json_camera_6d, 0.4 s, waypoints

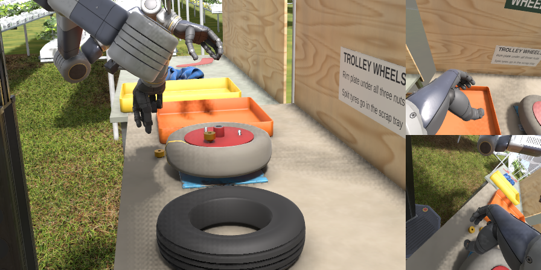R -147 -26 1304, 3 96 29, -33 -26 91, 46, tips 15 16 124, 24 77 125, 6 77 125, -10 40 66, -21 39 59. L 13 -246 1558, 32 87 -38, -92 20 -34, 63, tips 15 -8 124, 21 -86 125, 4 -86 125, -12 -87 122, -28 -89 109. Base. Camera 457, -3 -96 -29
{"right": {"position": [-0.147, -0.026, 1.304], "rotation": [-0.942, 0.124, -0.311, -0.333, -0.261, 0.906], "gripper": 0.046, "thumb": [0.015, 0.016, 0.124], "index": [0.024, 0.077, 0.125], "middle": [0.006, 0.077, 0.125], "ring": [-0.010, 0.040, 0.066], "little": [-0.021, 0.039, 0.059]}, "left": {"position": [0.013, -0.246, 1.558], "rotation": [0.216, -0.457, -0.863, -0.921, 0.198, -0.335], "gripper": 0.063, "thumb": [0.015, -0.008, 0.124], "index": [0.021, -0.086, 0.125], "middle": [0.004, -0.086, 0.125], "ring": [-0.012, -0.087, 0.122], "little": [-0.028, -0.089, 0.109]}, "base": [0.000, 0.000, 0.000]}

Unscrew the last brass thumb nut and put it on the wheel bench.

{"right": {"position": [-0.102, -0.054, 1.266], "rotation": [-0.941, -0.071, 0.330, 0.336, -0.284, 0.898], "gripper": 0.046, "thumb": [0.015, 0.016, 0.124], "index": [0.024, 0.077, 0.125], "middle": [0.006, 0.078, 0.125], "ring": [-0.010, 0.040, 0.066], "little": [-0.021, 0.039, 0.060]}, "left": {"position": [0.014, -0.246, 1.558], "rotation": [0.216, -0.457, -0.863, -0.921, 0.198, -0.335], "gripper": 0.064, "thumb": [0.015, -0.007, 0.124], "index": [0.021, -0.086, 0.125], "middle": [0.004, -0.086, 0.125], "ring": [-0.012, -0.087, 0.122], "little": [-0.028, -0.089, 0.110]}, "base": [0.000, 0.000, 0.000]}
